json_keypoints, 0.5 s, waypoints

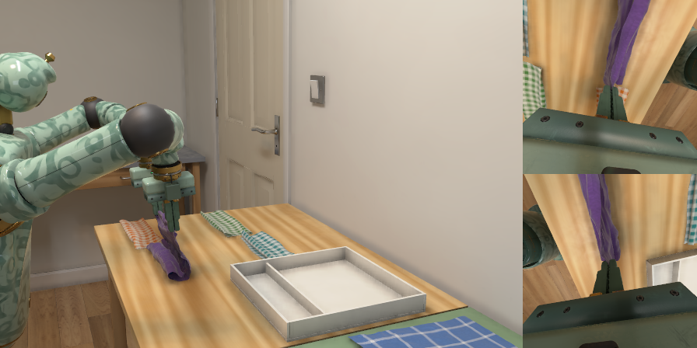R 488 -86 130, 8 6 -99, 100 0 8, 2. L 497 116 115, 8 -5 -100, -100 0 -8, 2. Base. Camera 190 -1307 521, 39 90 -21, 92 -40 -1
{"right": {"points": [478.0, -93.1, 249.7, 477.3, -86.4, 129.4, 498.9, -86.4, 131.2]}, "left": {"points": [487.0, 121.7, 234.9, 485.7, 116.1, 114.5, 507.4, 116.1, 116.3]}, "base": [0.0, 0.0, 0.000]}

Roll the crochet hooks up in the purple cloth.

{"right": {"points": [442.7, -92.7, 240.3, 444.0, -86.3, 119.9, 468.2, -86.4, 122.6]}, "left": {"points": [454.8, 121.8, 227.6, 456.5, 116.0, 107.2, 479.8, 116.0, 109.8]}}
